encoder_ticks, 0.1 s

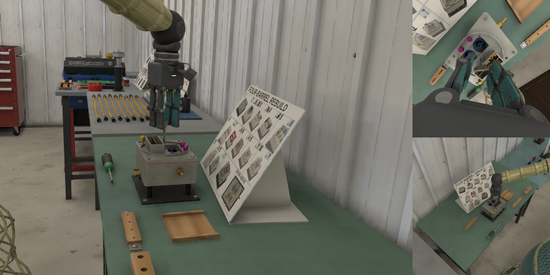R joints 123 15 62 100 -60 -69 103, 680 96 189, 0 -1 -100, -52 -85 1, 36. Torso joints 587. Base. Camera 1010 -857 413, -21 94 -26, 97 24 6
3446,2216,2753,3190,1365,1259,3224,36,587,0,0,2048

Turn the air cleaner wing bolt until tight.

3408,2233,2801,3189,1328,1220,2948,36,587,0,0,2048
